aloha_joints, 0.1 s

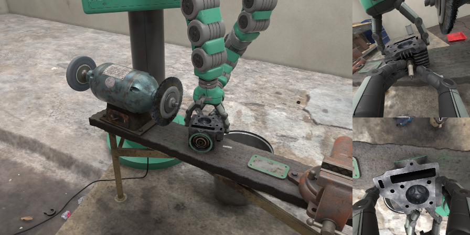R joints -33 27 8 16 -3 11 151, 652 47 511, 2 2 -100, -67 -75 -2, 121, tips 0 -71 146, 12 66 147, -12 69 147. L joints 22 35 -7 28 -41 -34 41, 569 88 487, 80 -53 -26, -59 -72 -37, 21, tips 0 20 146, 12 -18 146, -12 -19 146. Camera 1404 -304 1059, -81 26 -53, 31 95 0
[0.383, 0.614, -0.114, 0.489, -0.708, -0.586, 0.708, 0.17, 0.000, 0.020, 0.146, 0.012, -0.018, 0.146, -0.012, -0.019, 0.146, -0.571, 0.477, 0.134, 0.273, -0.046, 0.199, 2.643, 0.96, 0.000, -0.071, 0.146, 0.012, 0.066, 0.147, -0.012, 0.069, 0.147]

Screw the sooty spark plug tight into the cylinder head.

[0.373, 0.615, -0.092, 0.486, -0.747, -0.584, 1.248, 0.17, 0.000, 0.020, 0.146, 0.012, -0.018, 0.146, -0.012, -0.019, 0.146, -0.570, 0.474, 0.134, 0.276, -0.047, 0.195, 2.641, 0.84, 0.000, -0.043, 0.151, 0.012, 0.044, 0.150, -0.012, 0.047, 0.151]
